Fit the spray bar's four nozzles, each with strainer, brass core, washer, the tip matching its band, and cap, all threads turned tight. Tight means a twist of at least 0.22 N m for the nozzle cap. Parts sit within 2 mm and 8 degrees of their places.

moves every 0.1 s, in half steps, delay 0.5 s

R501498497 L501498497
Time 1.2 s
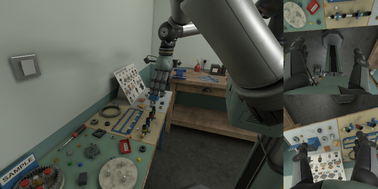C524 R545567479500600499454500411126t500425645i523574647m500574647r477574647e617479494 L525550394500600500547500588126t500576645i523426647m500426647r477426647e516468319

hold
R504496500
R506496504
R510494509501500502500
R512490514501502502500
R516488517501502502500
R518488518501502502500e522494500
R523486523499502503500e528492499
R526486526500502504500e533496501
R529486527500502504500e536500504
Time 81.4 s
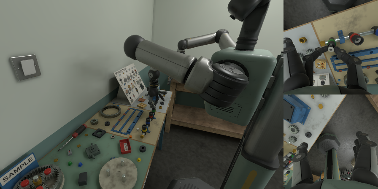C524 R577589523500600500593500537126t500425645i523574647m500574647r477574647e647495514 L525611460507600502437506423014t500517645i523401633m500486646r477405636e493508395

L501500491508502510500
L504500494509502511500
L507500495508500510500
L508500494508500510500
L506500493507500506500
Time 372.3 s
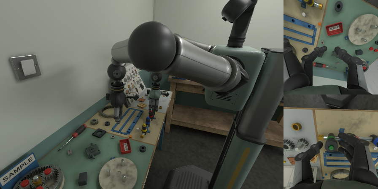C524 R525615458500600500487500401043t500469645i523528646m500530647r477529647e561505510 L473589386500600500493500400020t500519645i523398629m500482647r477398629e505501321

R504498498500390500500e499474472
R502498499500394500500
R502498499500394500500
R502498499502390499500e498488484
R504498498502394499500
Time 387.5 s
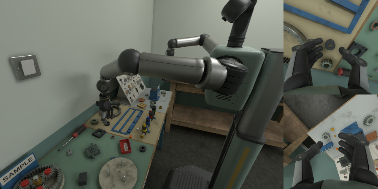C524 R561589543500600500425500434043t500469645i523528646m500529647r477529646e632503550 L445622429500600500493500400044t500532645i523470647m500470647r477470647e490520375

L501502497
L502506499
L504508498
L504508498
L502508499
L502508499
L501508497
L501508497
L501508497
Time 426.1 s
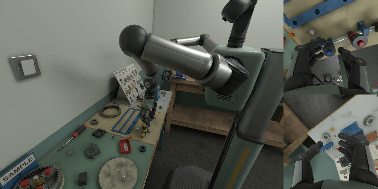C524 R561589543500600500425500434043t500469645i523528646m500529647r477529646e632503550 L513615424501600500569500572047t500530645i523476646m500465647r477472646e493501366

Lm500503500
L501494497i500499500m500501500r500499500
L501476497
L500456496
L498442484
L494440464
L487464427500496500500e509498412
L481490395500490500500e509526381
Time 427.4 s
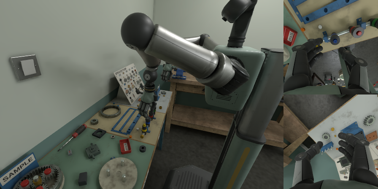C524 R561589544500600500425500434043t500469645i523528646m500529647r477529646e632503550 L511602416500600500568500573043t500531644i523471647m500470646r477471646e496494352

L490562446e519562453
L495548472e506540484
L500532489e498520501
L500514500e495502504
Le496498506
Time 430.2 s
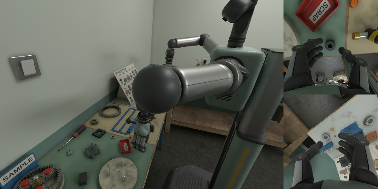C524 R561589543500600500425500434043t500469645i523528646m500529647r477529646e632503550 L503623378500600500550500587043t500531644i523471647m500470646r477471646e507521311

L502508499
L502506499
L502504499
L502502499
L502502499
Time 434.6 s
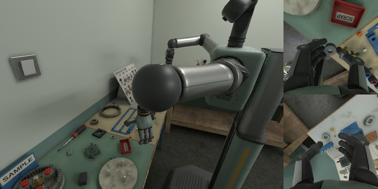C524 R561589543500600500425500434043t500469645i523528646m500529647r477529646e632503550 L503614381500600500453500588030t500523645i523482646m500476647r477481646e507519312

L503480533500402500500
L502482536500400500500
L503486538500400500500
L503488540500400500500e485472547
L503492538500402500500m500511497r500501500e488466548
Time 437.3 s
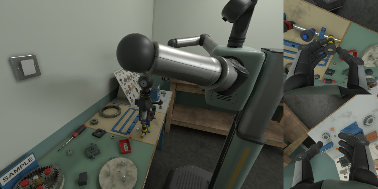C524 R561589543500600500425500434043t500469645i523528646m500529647r477529646e632503550 L505606405500600500493500400030t500523645i523483646m500476647r477482646e496507338

L501510497
L501510497
L504508498
L504504498
L502502499
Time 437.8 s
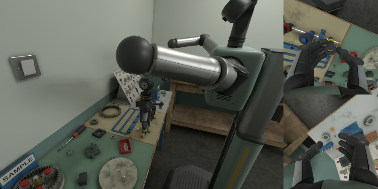C524 R561589543500600500425500434043t500469645i523528646m500529647r477529646e632503550 L506609405501600500493500400030t500523645i523483646m500476647r477482646e495508339

L501502497
L501502497
L502504499
hold
L501504497t500495499m500505499
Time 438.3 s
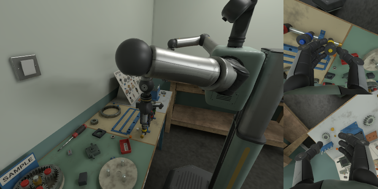C524 R561589543500600500425500434043t500469645i523528646m500529647r477529646e632503550 L506611405500600500493500400029t500524645i523483646m500477647r477482646e495510339

Lt500494499m500506499
Lt500493498i500501499r500501499
Lt500493498m500507498
Lt500493498
Lt500493498i500501500r500501500
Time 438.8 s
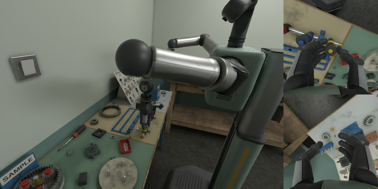C524 R561589543500600500425500434043t500469645i523528646m500529647r477529646e632503550 L506612405500600500493500400029t500524645i523483646m500477647r477482646e494510339

L500502500500508500500t500492498m500508498
L500502500500522500500t500491497i500501500r500501500
L499502498500542500500
L499502498500562500500e500492504
L500502500500582500500t500492498
L498500501500596500500m500509498
L498500501502602499500e501494502
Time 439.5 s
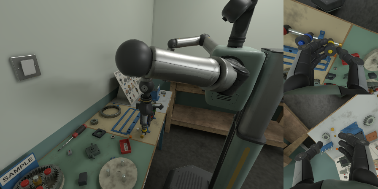C524 R561589543500600500425500434043t500469645i523528646m500529647r477529646e632503550 L506612405500600500488500401028t500523645i523484646m500477647r477484646e494510339

L498502501502604499500
L501502502500604500500
L501502502500604500500e499490509
L502500504502606499500m500508498
L502500504502606499500t500493498
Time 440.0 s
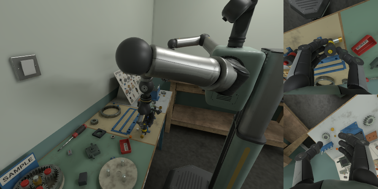C524 R561589543500600500425500434043t500469645i523528646m500529647r477529646e632503550 L506612405500600499427500432028t500523645i523485646m500477647r477484646e494509340

L502502504500606500500e498492512
L503502503500604500500
L504500505499604498500
L503500503501606497500e497518499
L505502502502604499500
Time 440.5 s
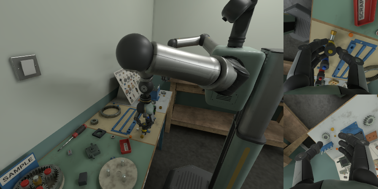C524 R561589543500600500425500434043t500469645i523528646m500529647r477529646e632503550 L505612405500600500403500523028t500523645i523485646m500477647r477484646e495507340

L505502502502604499500
L507500501500604500500e499490509
L507500501500604500500
L506502500499606498500
L506502500499606498500e496510502
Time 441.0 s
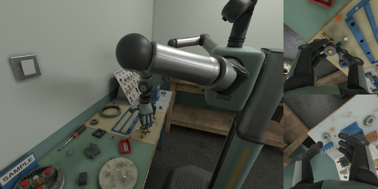C524 R561590543500600500425500434043t500469645i523528646m500529647r477529646e632503550 L505612405500600500464500593028t500522645i523485646m500476647r477484646e495507341

L506500498501604497500
L506500498501604497500
L506502498500596500500
L505502496500580500500
L503500497502550499500
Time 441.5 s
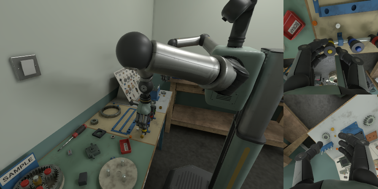C524 R561589543500600500425500434043t500469645i523528646m500529647r477529646e632503550 L505612406500600500558500582028t500522645i523485646m500476647r477484646e495506342

L503500497502522499500
Lm500510498
Lt500495499
Lm500509498
Lt500498499m500504499
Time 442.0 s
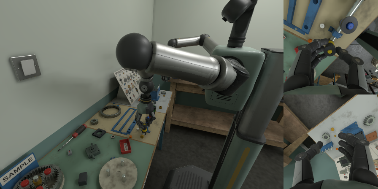C524 R561589543500600500425500434043t500469645i523528646m500529647r477529646e632503550 L506613406500600500599500512028t500522645i523485646m500476647r477484646e495507342

L501502497500498500500t500500499m500501500
L501502497500496500500t500501500i500499500m500499500r500499500
L501500497500492500500t500501500
L501500497500482500500t500501500i500498500m500499500r500498500
L501500497500466500500t500502500i500497500m500499500r500497500
L500500500500440500500t500506500i500493500m500495500r500493500e498504505
L500500500500414500500t500507500i500489500m500492499r500490500
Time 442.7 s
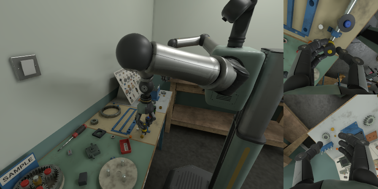C524 R561589543500600500425500434043t500469645i523528646m500529647r477529646e632503550 L506613406500600501600500508030t500522645i523485646m500475647r477484646e495507341

L500500500501398502500i500490501m500494499r500491501
L501500497499392503500i500493501m500498500r500493501e497506499
L501500497500392500500i500496501m500502500
L500500500500392500500m500503500
L500500500500390500500m500503500e498506501
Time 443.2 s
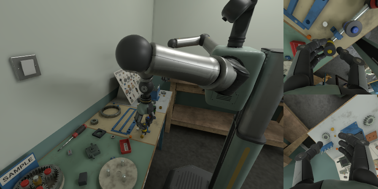C524 R561589543500600500425500434043t500469645i523528646m500529647r477529646e632503550 L506613406500600500590499543037t500526645i523480646m500471647r477480646e494508341

L499500498499392503500
L499500498499392503500
L501500497500392500500e499508503
L501498497500392500500
L499498498501392502500
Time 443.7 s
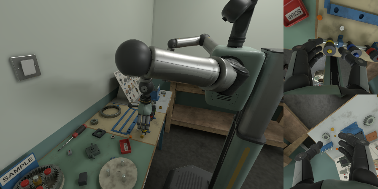C524 R561589543500600500425500434043t500469645i523528646m500529647r477529646e632503550 L506613406500600500511500599044t500530645i523471647m500469647r477471647e494510340

L498500496501392502500e499506498
L500500496500392500500
L501498497500390500500
L503498497498392501500
L503498497499394503500e498502501
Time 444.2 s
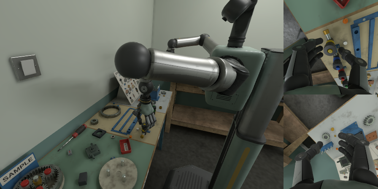C524 R561589543500600500425500434043t500469645i523528646m500529647r477529646e632503550 L505613406500600500421500561042t500530645i523471647m500471647r477471647e494512340

L503500497501390502500
L503498497501390502500
L503500497500392500500e499506498
L503500497500392500500
L504498498500392500500e501484508
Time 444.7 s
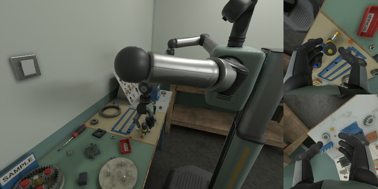C524 R561589543500600500425500434043t500469645i523528646m500529647r477529646e632503550 L505613405500600499406500465042t500530645i523471647m500471647r477471647e494514339

L504498498500394500500
L502498499501392502500i500501500e501496502
L502500499501400502500t500497500i500504500m500504500r500504500
L502498499500416500500t500495500i500505500m500507500r500505500
L504498498500436500500i500505500m500505500r500505500
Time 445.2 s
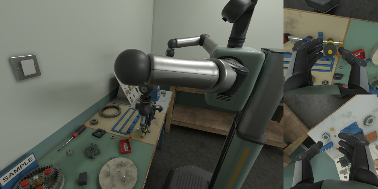C524 R561589543500600500425500434043t500469645i523528646m500529647r477529646e632503550 L506614405500600499482500402042t500530645i523471647m500471647r477471647e494516338

L504500498500456500500t500496500i500505500m500505500r500505500
L502500499500480500500t500496500i500505500m500500499r500505500
L501498497500496500500t500496500i500504500m500500499
L501498497500516500500t500496500m500499500r500503500
L501498497500534500500t500498500m500503500r500501500
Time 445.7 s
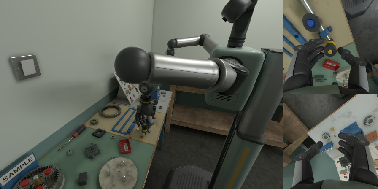C524 R561589543500600500425500434043t500469645i523528646m500529647r477529646e632503550 L506613405501600500566500425036t500528645i523475647m500474647r477475647e494515338

L501500497500556500500t500494498i500503499m500506499r500502499e499492509
L499500498500574500500t500490496i500505498m500509498r500504498
L499500498500590500500
L499498498502598499500t500488496i500505499m500509498r500505499e502494504
L498498501502604499500
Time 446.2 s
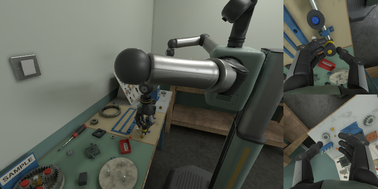C524 R561589543500600500425500434043t500469645i523528646m500529647r477529646e632503550 L506613405501600500569499428032t500523645i523480647m500474646r477480647e494515338

L498498501500604500500t500489497m500510498
L499498503500604500500e499490509
L499498503500606500500
L500498504500604500500t500490497
L502498504501604497500t500491497i500499500m500509498e500494511
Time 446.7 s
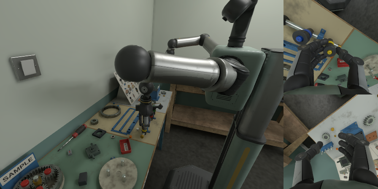C524 R561589543500600500425500434043t500469645i523528646m500529647r477529646e632503550 L506614405500600500499500400029t500521644i523485645m500475647r477485645e494514339

L502498504501604497500
L502498506502604499500t500492497m500508498r500499500
L504498505500606500500i500499500e499490513
L506498504500604500500
L506498504502604499500
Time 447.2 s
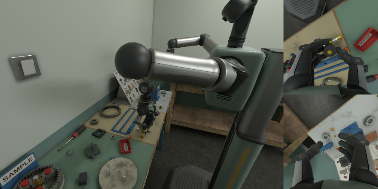C524 R561589543500600500425500434043t500469645i523528646m500529647r477529646e632503550 L505614405500600499416499446029t500521644i523487645m500475647r477486645e494512339

L505498502501604497500t500491497m500509498e501490508
L504498500500604500500t500491497i500501500r500501500
L506498500500604500500t500490497m500510498r500502500
L506500500501604497500e501494508
L506500500501606497500i500501500
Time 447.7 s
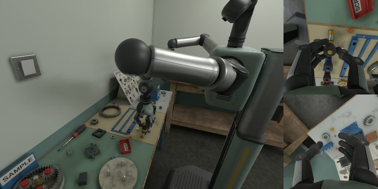C524 R561589543500600500425500434043t500469645i523528646m500529647r477529646e632503550 L505614405499600499408500540029t500522644i523486645m500475647r477485645e494510341

L506498498500604500500m500511497
L506498498500604500500t500493498m500511497e498508501
L505498496500606500500t500494499i500499501m500510498r500499501
L503500497501604497500t500495499
L503500497501604497500t500496499m500509498r500498501
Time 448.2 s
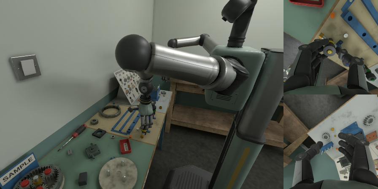C524 R561589543500600500425500434043t500469645i523528646m500529647r477529646e632503550 L505614406500600500482500598028t500520644i523486645m500474647r477487645e494507342

L503498497502602499500t500497499i500499500r500498500
L503498497500594500500t500498499i500498500m500508498r500498500
L501500497500580500500t500499499m500507498r500498500e500492506
L502500499500550500500t500499500
L502498499500522500500t500497499m500508498
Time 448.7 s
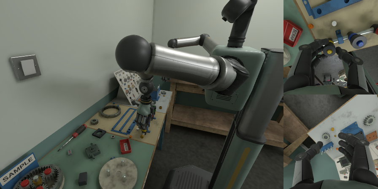C524 R561589543500600500425500434043t500469645i523528646m500529647r477529646e632503550 L506614406500600500573500569029t500521645i523486646m500474647r477486646e494508342

Lt500493498i500502499m500509498r500502499
Lt500492498m500510498
Lm500509498
Lt500497499i500500501m500505499r500500501
L502500499500498500500t500501500i500499501m500501500r500498501
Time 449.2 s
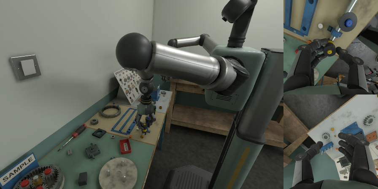C524 R561589543500600500425500434043t500469645i523528646m500529647r477529646e632503550 L506614406500600500600500507030t500522645i523484646m500475647r477484646e495506342

L502500499500496500500t500502500i500498501m500499500
L502498499500492500500t500502500i500498500r500498500
L502498499500482500500t500502500i500497500m500499500r500498500
L502500499500466500500t500502500i500497500m500499500r500497500
L501500497501440502500t500505500i500493500m500495499r500493500
L499500498501412502500t500507500i500489500m500493499r500490500e498506496
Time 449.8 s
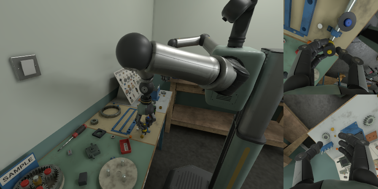C524 R561589543500600500425500434043t500469645i523528646m500529647r477529646e632503550 L506614406500600500600500507030t500522645i523485646m500474647r477484646e495506342

L500498500500398500500m500495499r500491500
L500498500500392500500i500493501m500499500
L500498500501392502500m500502500e499508503
L499500498501392502500m500503500r500498500
L500498500501392502500m500503500
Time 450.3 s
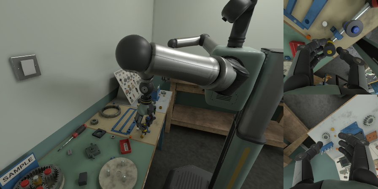C524 R561589543500600500425500434043t500469645i523528646m500529647r477529646e632503550 L506614406500600500591500543037t500525645i523480646m500470647r477479646e494508342

L499498498500390500500e499506503
L499500498500392500500
L499500498498392501500m500501500
L498500496498392501500
L499498498501392502500e500504500
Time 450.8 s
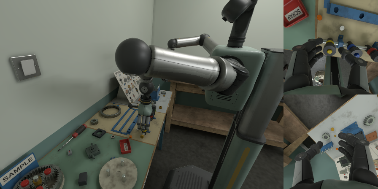C524 R561589543500600500425500434043t500469645i523528646m500529647r477529646e632503550 L506614406500600500512500599044t500530645i523471647m500469647r477472646e494510341

L501498497501390502500
L501498497501392502500
L500500496500392500500e499506498
L502500495500390500500
L503498497500394500500
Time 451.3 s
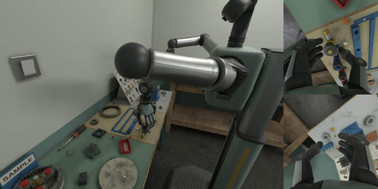C524 R561589543500600500425500434043t500469645i523528646m500529647r477529646e632503550 L505614406500600500421500562042t500530645i523471647m500470647r477471646e494512340

L503498497500392500500
L503498497498390501500e498504501
L503498497499392503500
L502498499501392502500
L504500498500392500500e499506498
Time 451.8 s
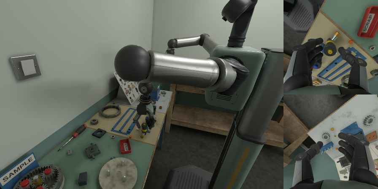C524 R561589543500600500425500434043t500469645i523528646m500529647r477529646e632503550 L505614405500600500406500465042t500530645i523471647m500471647r477471646e494514339

L504500498500390500500e500490504
L504498498501392502500i500501500e501482508
L504498498501402502500t500497500i500504500m500504500r500503501
L504500498500416500500t500495500i500506500m500507500r500506501
L502500499500436500500m500505500r500510500
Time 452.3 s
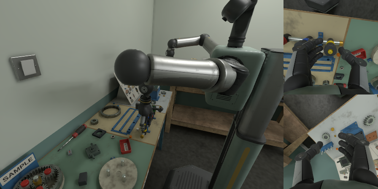C524 R561589543500600500425500434043t500469645i523528646m500529647r477529646e632503550 L506614405500600500481500402042t500530645i523471647m500471647r477471646e494516338

L501498497500456500500t500495500i500506500m500505500r500505500
L501498497500478500500t500496500i500505500m500500499r500505500e500496506
L502500499500498500500t500496500m500500499
L501498497500518500500t500499500i500501500m500502500r500501500
L501498497500534500500t500496499i500502499m500505500r500502499
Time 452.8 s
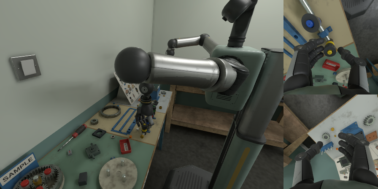C524 R561589543500600500425500434043t500469645i523528646m500529647r477529646e632503550 L506614405501600500565500424036t500528645i523475647m500474647r477474647e494515338

L501498497500554500500t500492497i500504498m500508499r500504498
L501500497500574500500t500493498i500503499m500507499
L499500498500590500500e500492504
L499500498500598500500i500501500
L500498500499602498500i500501500m500507499
